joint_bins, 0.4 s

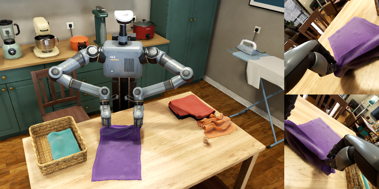R joints 51 63 -93 135 8 -70 96, 429 -82 888, 2 0 -100, 99 14 2, 0, tips 17 35 124, 24 53 125, 6 50 125, -13 48 121. L joints 55 65 -98 136 8 -75 108, 427 110 888, 2 0 -100, -100 -5 -2, 0, tips 16 -36 124, 24 -52 125, 6 -53 125, -13 -48 121. Torso joints 707. Base. Camera 1690 103 1915, -85 3 -53, 1 100 3

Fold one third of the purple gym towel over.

105 115 114 113 95 129 140 0 128 128 128 128 128 128 128 128 128 128 128 128 106 116 113 113 95 132 140 0 128 128 128 128 128 128 128 128 128 128 128 128 128 128 128 128
